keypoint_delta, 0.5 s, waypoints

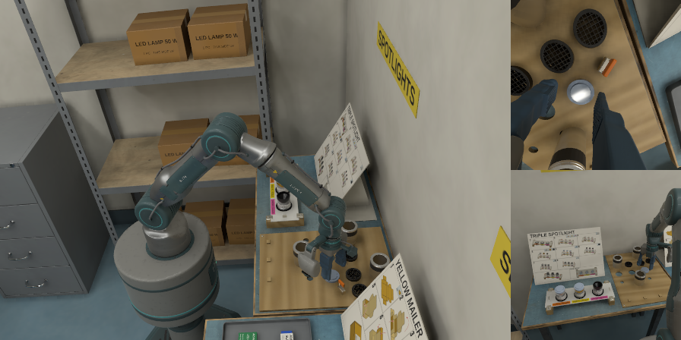R 113 1145 953, -8 100 -6, -71 -10 -70, 60. Base. Camera 1183, -6 60 80, 99 10 0

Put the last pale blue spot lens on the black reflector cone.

R500501502 B500500500
